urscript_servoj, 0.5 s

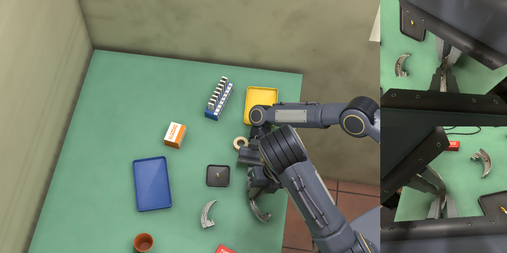R joints -25 95 4 35 29 81 63, 439 234 19, -62 52 -58, 65 76 -3, 11. L joints -7 44 -2 118 -72 46 50, 409 243 34, 8 40 -91, -32 -86 -41, 10. Torso joints 526. Camera -254 717 1807, 47 -20 -86, -47 -88 -5
servoj([-0.4394, 1.6555, 0.0689, 0.6134, 0.4979, 1.4204, 1.0910]) # right
rq_move(229) # right
servoj([-0.1243, 0.7680, -0.0309, 2.0572, -1.2568, 0.7984, 0.8783]) # left
rq_move(232) # left
set_torso([0.526])

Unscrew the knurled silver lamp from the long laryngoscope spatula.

servoj([-0.4404, 1.6561, 0.0668, 0.6167, 0.4950, 1.4130, 1.0885]) # right
rq_move(255) # right
servoj([-0.1142, 0.7598, -0.0333, 2.0543, -1.2548, 0.7963, 0.8612]) # left
rq_move(255) # left
